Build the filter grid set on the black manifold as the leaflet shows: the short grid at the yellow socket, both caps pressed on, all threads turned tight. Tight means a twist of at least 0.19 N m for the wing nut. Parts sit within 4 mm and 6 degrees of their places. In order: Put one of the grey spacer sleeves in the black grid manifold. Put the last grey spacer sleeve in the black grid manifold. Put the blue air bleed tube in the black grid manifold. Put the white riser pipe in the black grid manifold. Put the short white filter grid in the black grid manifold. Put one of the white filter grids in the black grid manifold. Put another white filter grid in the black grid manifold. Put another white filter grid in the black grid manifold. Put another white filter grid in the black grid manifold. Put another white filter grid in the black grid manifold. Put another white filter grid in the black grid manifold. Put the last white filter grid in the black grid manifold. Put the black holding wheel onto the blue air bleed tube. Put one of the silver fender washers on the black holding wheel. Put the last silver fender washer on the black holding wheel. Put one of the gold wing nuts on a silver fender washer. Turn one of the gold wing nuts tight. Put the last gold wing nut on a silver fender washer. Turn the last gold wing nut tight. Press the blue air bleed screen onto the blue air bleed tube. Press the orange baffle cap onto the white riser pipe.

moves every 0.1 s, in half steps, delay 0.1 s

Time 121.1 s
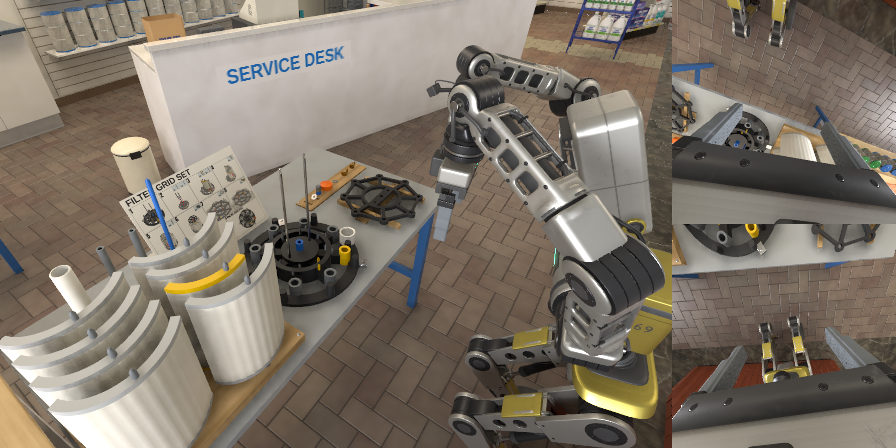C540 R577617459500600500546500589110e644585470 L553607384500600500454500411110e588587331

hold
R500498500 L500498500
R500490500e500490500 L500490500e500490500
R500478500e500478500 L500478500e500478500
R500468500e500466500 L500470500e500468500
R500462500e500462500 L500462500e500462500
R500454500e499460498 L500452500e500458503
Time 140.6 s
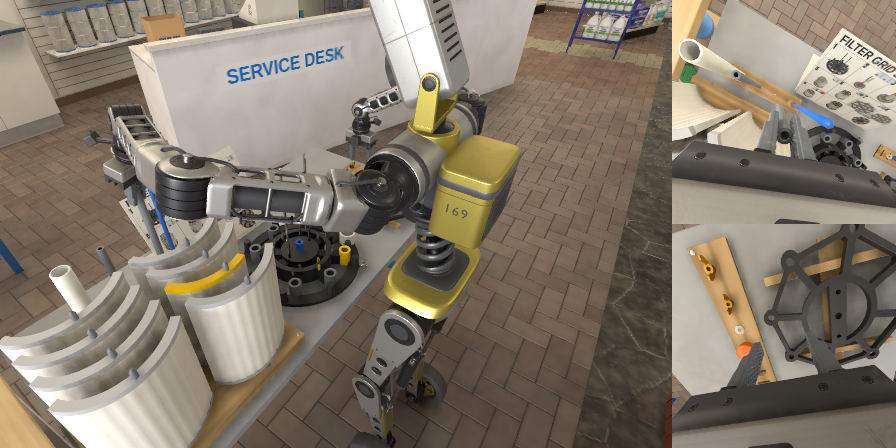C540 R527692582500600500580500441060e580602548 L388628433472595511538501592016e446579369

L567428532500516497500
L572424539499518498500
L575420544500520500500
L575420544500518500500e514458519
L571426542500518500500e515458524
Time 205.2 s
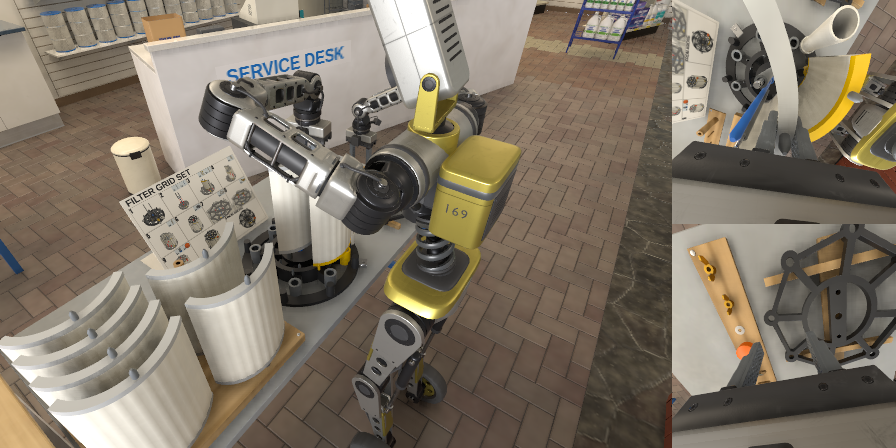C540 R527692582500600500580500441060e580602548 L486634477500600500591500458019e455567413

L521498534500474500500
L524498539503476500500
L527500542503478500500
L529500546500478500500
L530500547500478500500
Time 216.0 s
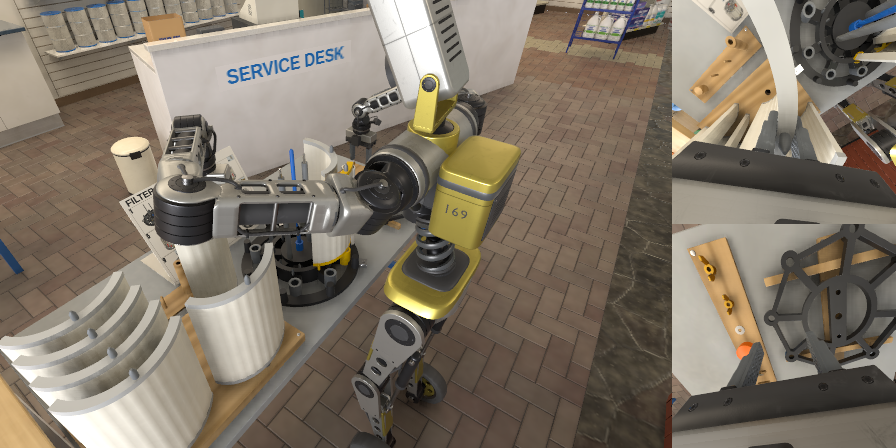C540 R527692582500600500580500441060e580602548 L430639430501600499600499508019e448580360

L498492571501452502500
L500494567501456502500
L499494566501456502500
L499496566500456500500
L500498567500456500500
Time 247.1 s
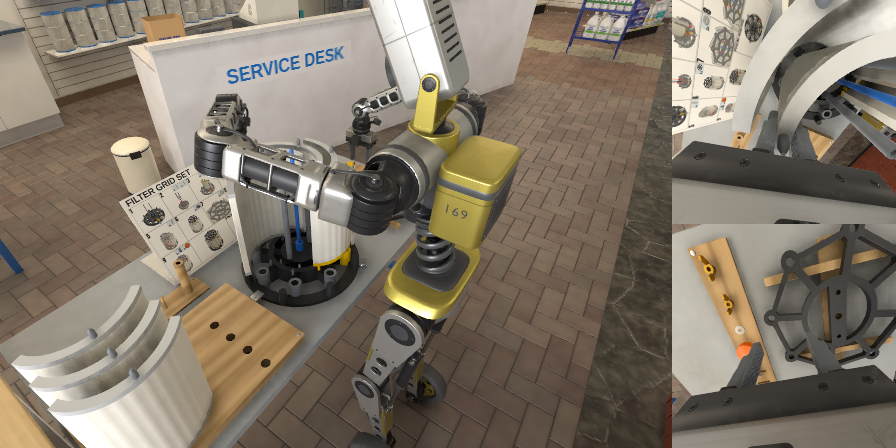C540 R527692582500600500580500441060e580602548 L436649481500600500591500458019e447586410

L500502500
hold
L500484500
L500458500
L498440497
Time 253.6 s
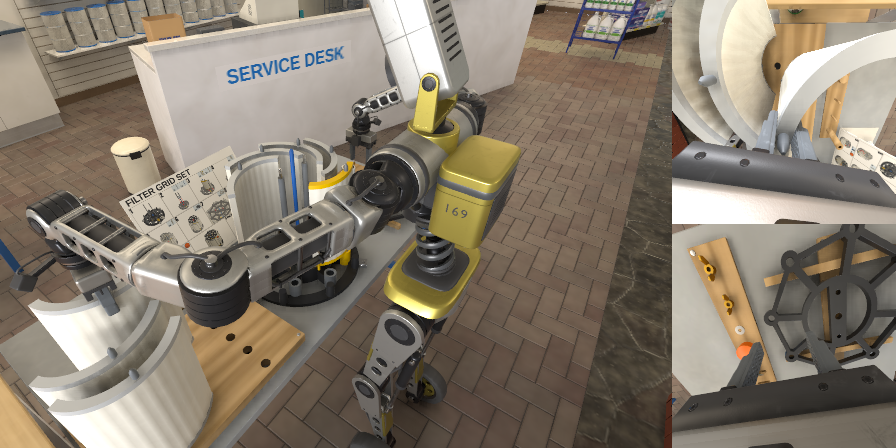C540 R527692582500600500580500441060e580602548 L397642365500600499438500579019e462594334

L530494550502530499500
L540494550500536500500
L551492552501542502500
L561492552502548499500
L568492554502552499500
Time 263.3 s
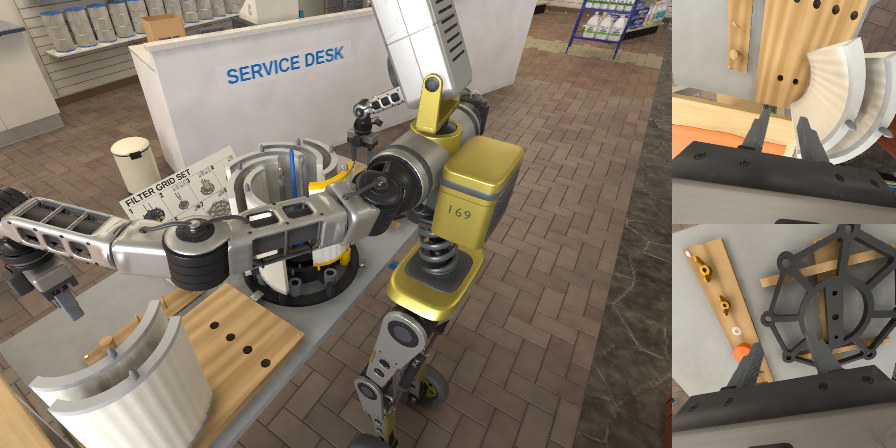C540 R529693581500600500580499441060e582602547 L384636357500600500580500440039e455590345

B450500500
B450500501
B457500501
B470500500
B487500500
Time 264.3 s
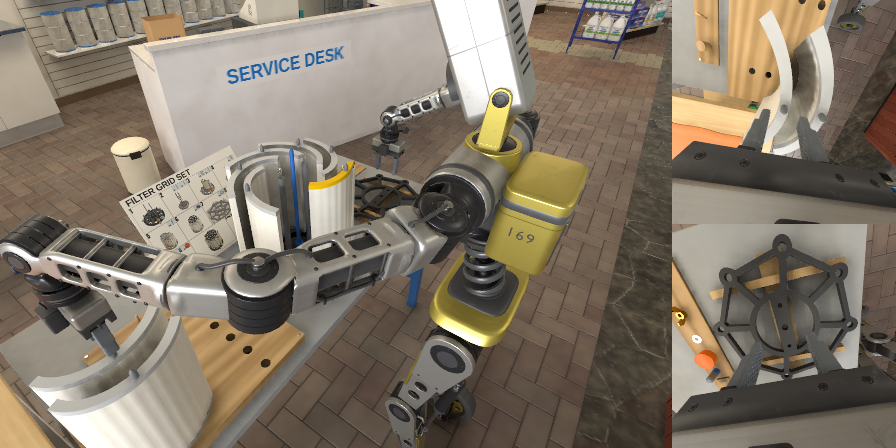C540 R551692564500600500581500441060e604602530 L407636340500600500580500440039e477590328

hold
L500524500500500500497
L500548500500500500495
L500562500
L500566503
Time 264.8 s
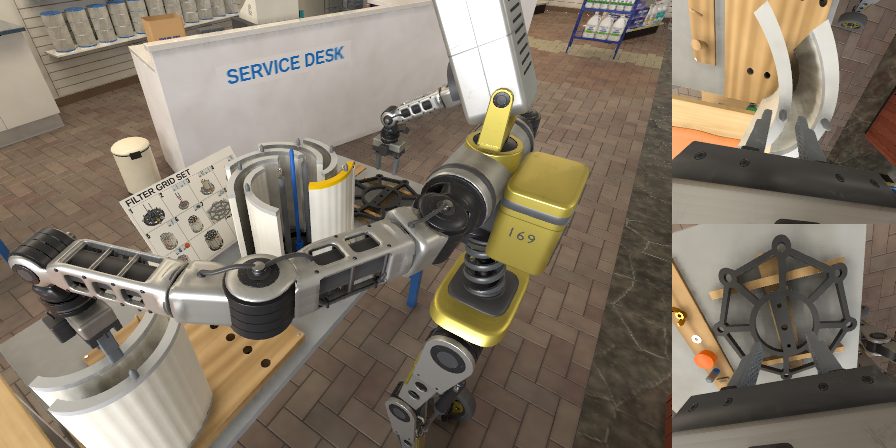C540 R552692564500600500581500441060e604602530 L407641340500600500580500440034e478592327

L501560502
L500546500
L500524500
L500508500
hold
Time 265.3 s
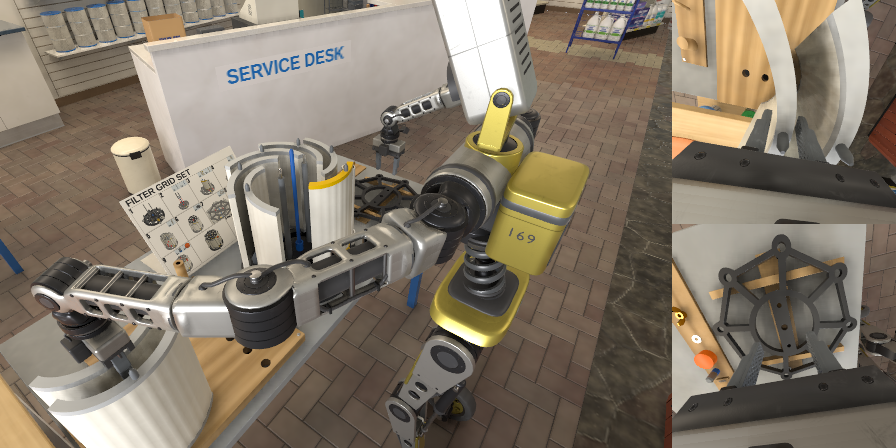C540 R552692564500600500581500441060e605602530 L407655340500600500580500440034e478596327

L500500500500500500466
hold
hold
hold
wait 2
L500472500
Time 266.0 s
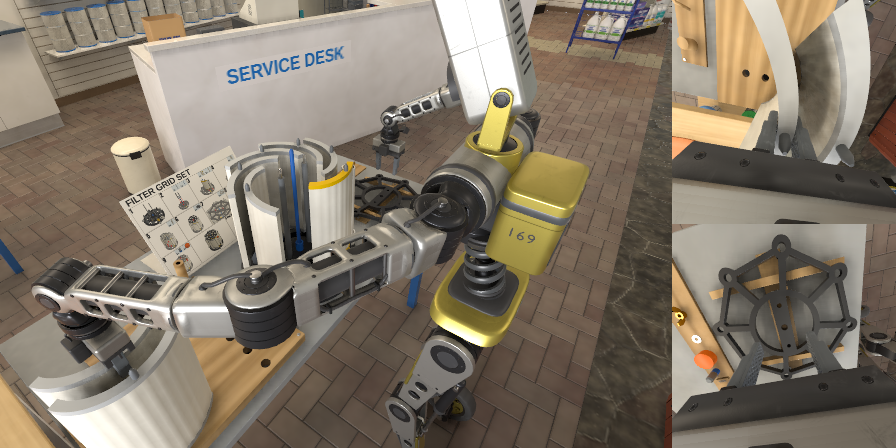C540 R552692564500600500581500441060e605602530 L407655340500600500580500440019e478596327

L501448502
L505444516500506500500
L506452535500512500500
L510468560500522500500
L518484577500528500500
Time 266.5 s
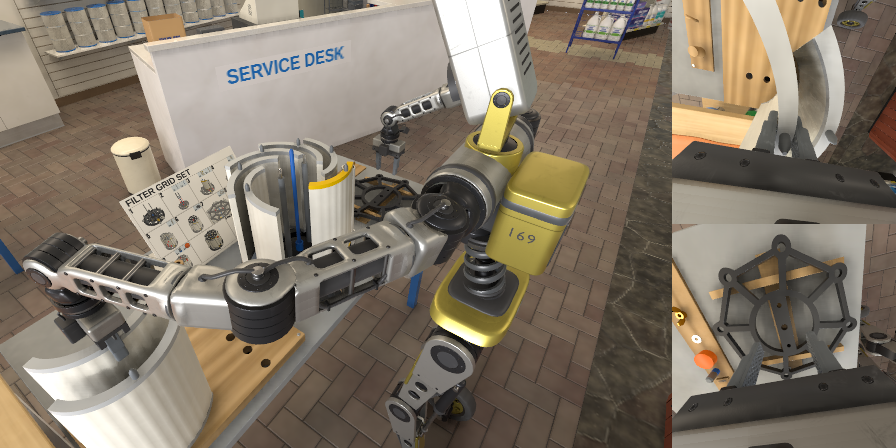C540 R552692564500600500581500441060e605602530 L408645342500600500578500438019e478593327

L528490581501532502500
L535492576501534502500
L536492558502530499500
L538494544502526499500
L550492540500530500500e514492482
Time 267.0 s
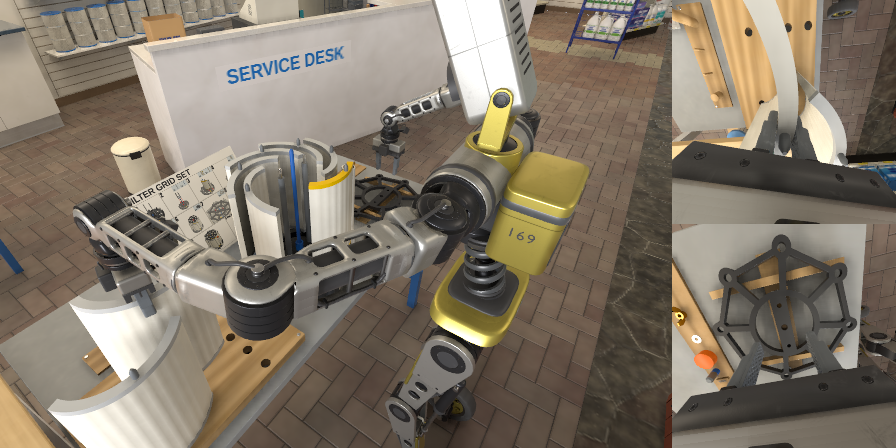C540 R552692564500600500581500441060e605602530 L415641364500600500556500417019e478592327

L566490541500536500500
L581490542502542499500
L594490542502548499500
L606490541502552499500
L613488540502554499500
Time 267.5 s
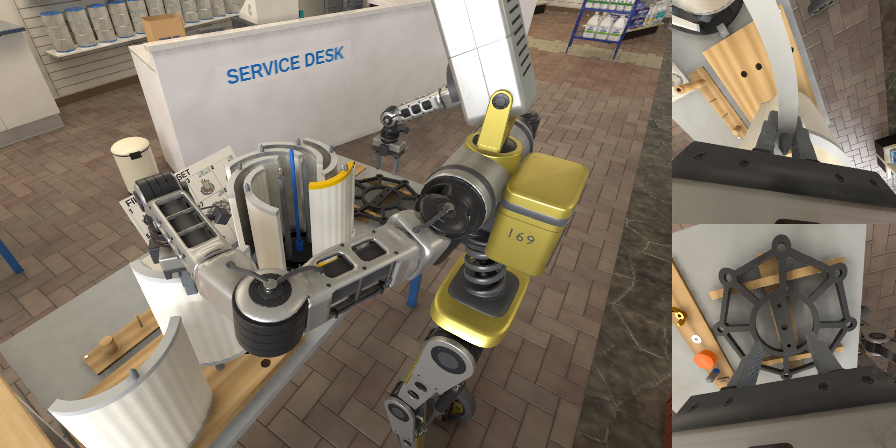C540 R552692564500600500581500441060e605602530 L435640375500600500521500402019e482593321

L614488542499554498500
L613488540499554498500
L611490542502552499500
L604490542502548499500
L582492536500538497500
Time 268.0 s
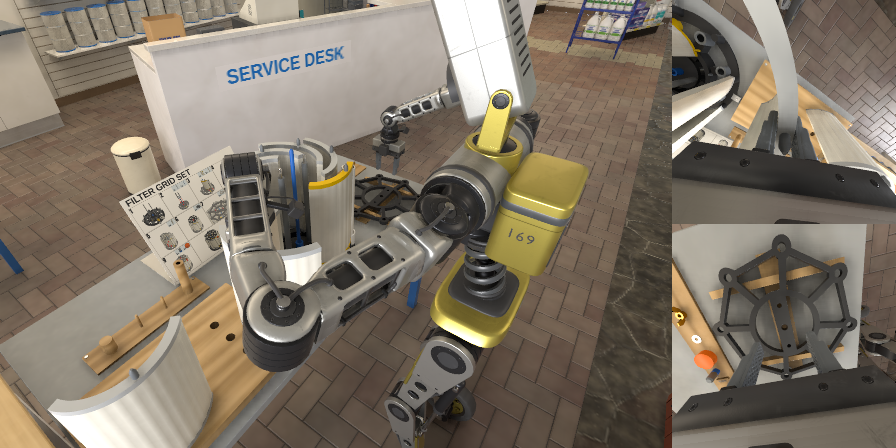C540 R552692564500600500581500441060e605602530 L466637386499600500470500404019e485593317

L558494531500526497500
L552494539500520500500e477478532
L553492550500518500500e469468546
L548492564502512499500
L536492575
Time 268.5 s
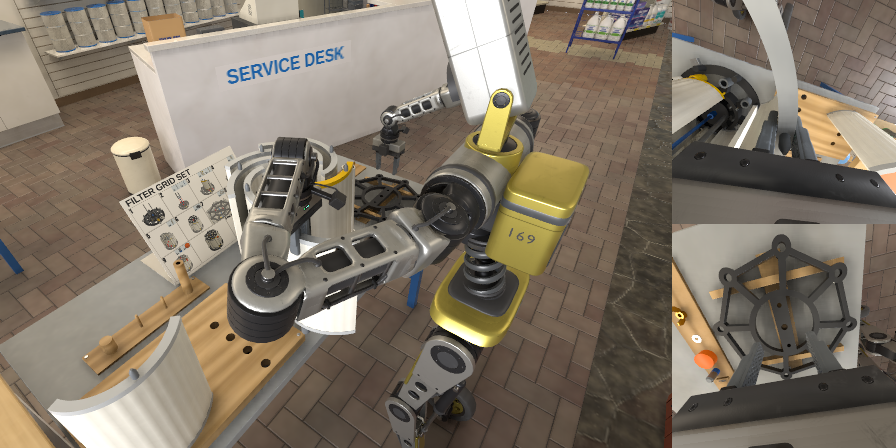C540 R551692563500600500581500441060e605602530 L483636396499600500448499415019e479588326

L521494582500496500500
L506494585500490500500
L493496588502486499500
L482496583502484499500
L473496570500486500500
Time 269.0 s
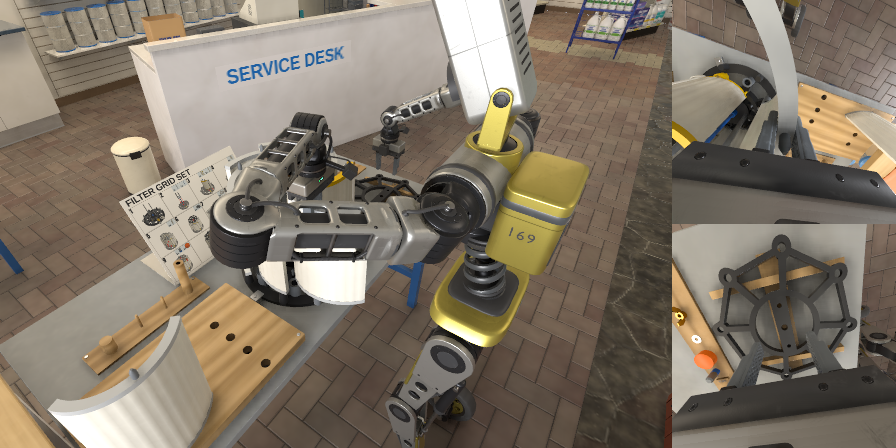C540 R552692564500600500581500441060e604602530 L489634420500600499450500413019e470582351

L466498558501488502500e496490548
L459502548501490502500e498494534
L452504543501492502500e498502534
L448512544500498500500e498508534
L448518541500504500500e498510534
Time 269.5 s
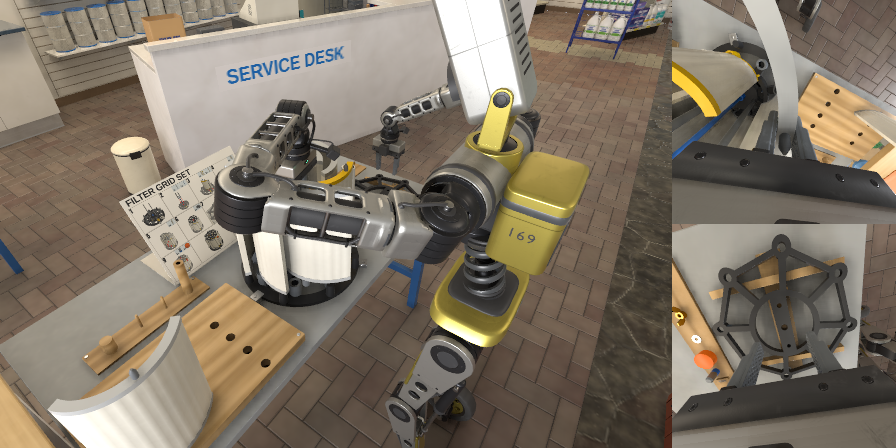C540 R552692564500600500581500441060e604602530 L479635436500600499460499408019e468581365

L466524528
L484526512503504500500
L495518504
hold
hold
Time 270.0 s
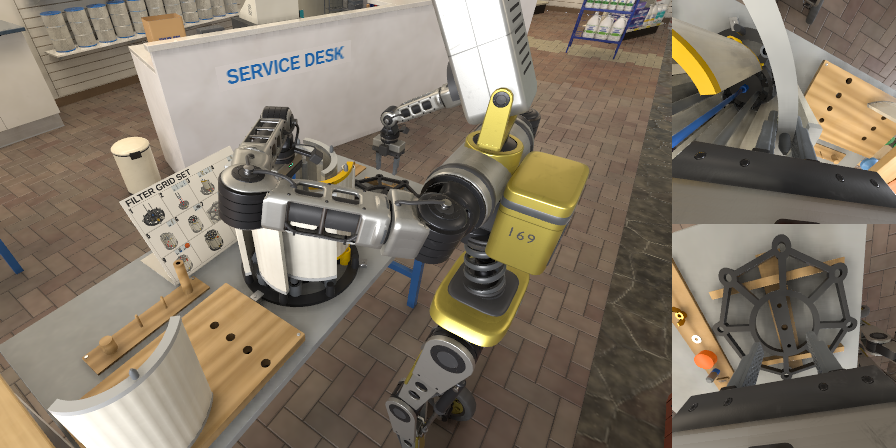C540 R552692564500600500581500441060e604602530 L471641443500600500457500409019e468584370

L502498499
hold
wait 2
L500500500
L500504500
L500508500
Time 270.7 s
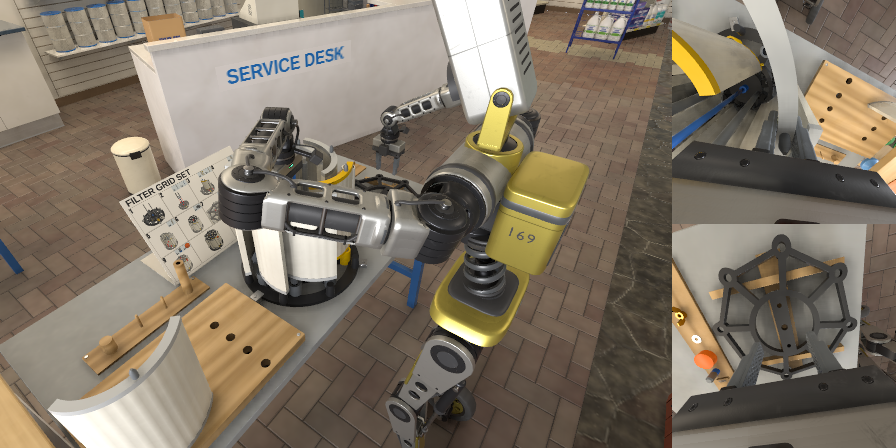C540 R552692564500600500581500441060e604602530 L471642443500600500457500409019e468584370

L500508500
L500506500
L502508499
L502508499
L500508500
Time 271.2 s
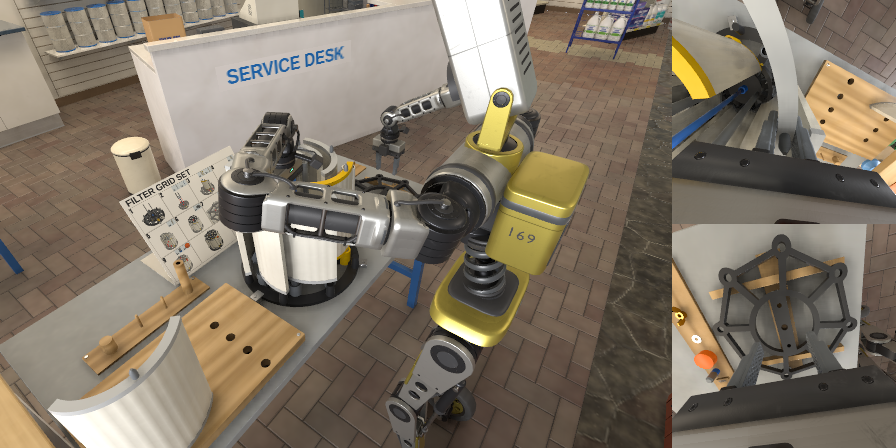C540 R552692564500600500581500441060e604602530 L471644443500600500458500409019e467586370

L500508500
L500508500
L500506500
L500506500
L500508500
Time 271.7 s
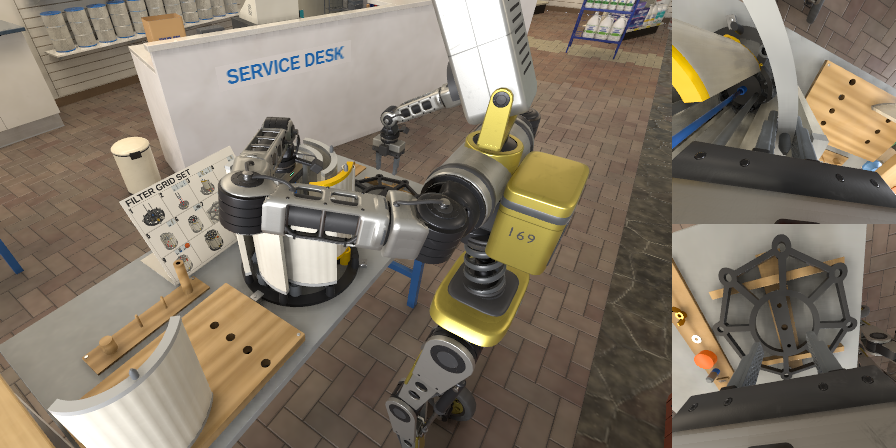C540 R552692564500600500581500441060e604602530 L471647443500600500458500409019e467587370

L500508500
L500504500
L502502499
hold
hold
L500498500
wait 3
L500500500500500500512
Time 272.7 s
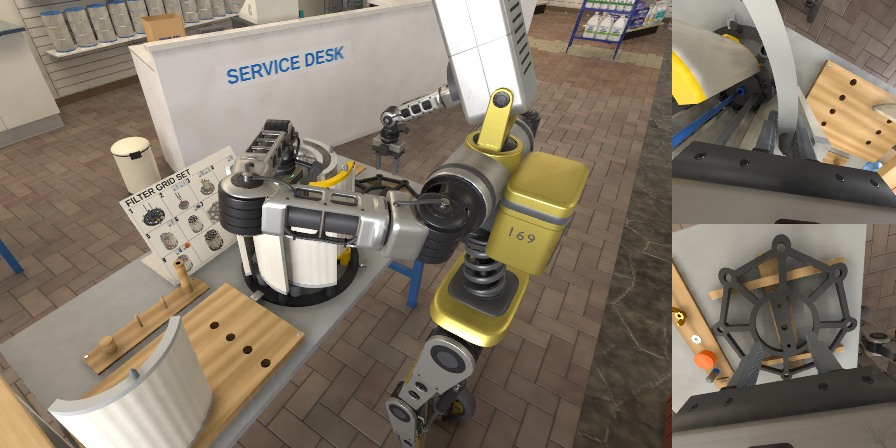C540 R552692564500600500581500441060e604602530 L471648443500600500458500409019e467588371

hold
hold
hold
L500492500
L500468500
L500440500500498500500
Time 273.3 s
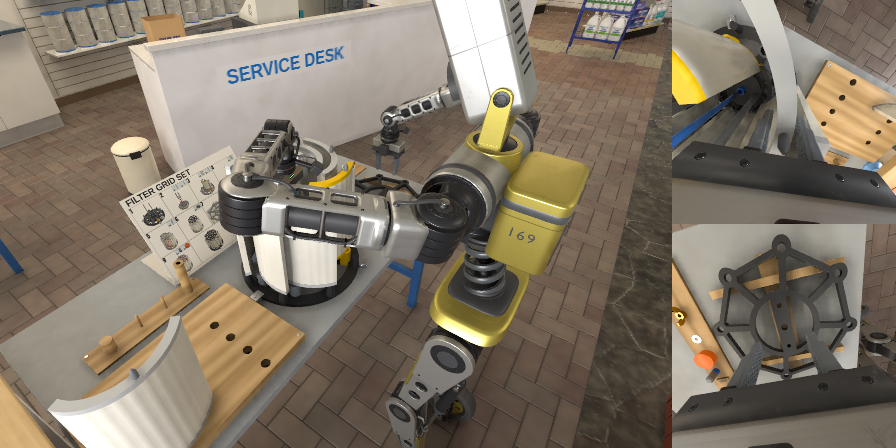C540 R552692564500600500581500441060e604602530 L471648443500600500458500409031e467587371

L497416500500492500500
L496414495500486500500
L491438484498482501500
L482464466498476501500
L471480442499470498500
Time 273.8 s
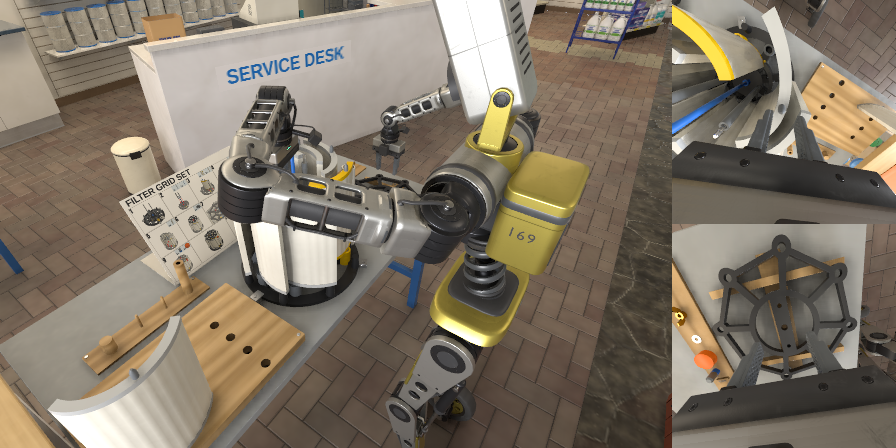C540 R552692564500600500581500441060e604602530 L470629441500600500466500406031e469580369

L463488418500468500500e506498421
L456496401500466500500e511506404
L451502392500464500503e515518404
L452506389499464498500e520524407
L452508389499464498500e527522412
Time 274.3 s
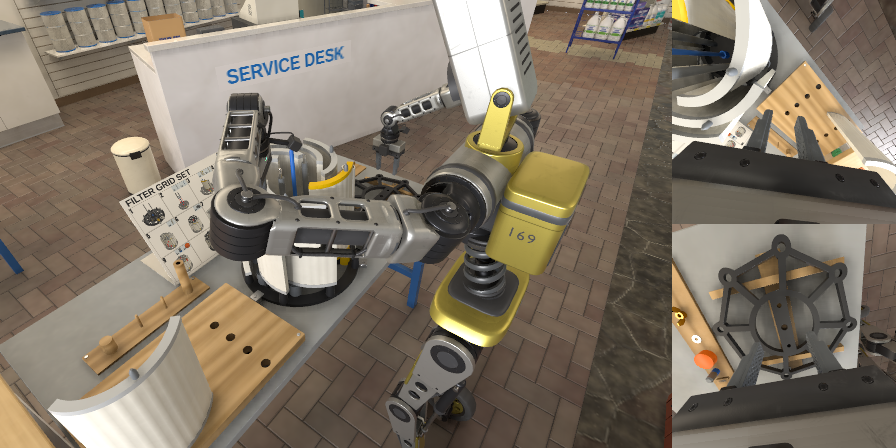C540 R552692564500600500581500441060e604602530 L459626418500600500498500400034e471581347

L450510390498464501500e532522419
L453510390498466501500
L453510390500466500500
L451510392500466500500
L452512389498466501500
